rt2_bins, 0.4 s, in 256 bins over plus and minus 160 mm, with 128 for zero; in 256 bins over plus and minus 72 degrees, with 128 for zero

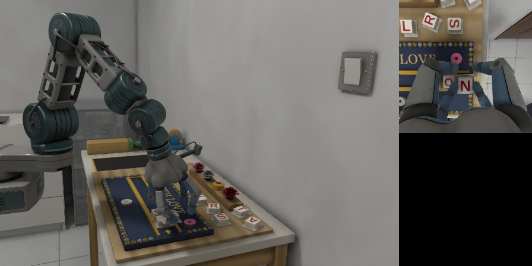R 522 -298 94, 32 2 -95, -65 -73 -23, 50, tips 0 -34 158, 34 0 157, 0 35 158, -35 0 158. Camera 271 -1071 484, 35 91 -22, 93 -36 3

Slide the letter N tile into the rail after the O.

0 126 123 111 128 128 128 199 128 128 128 128 128 128 128 128 128 128 128 128
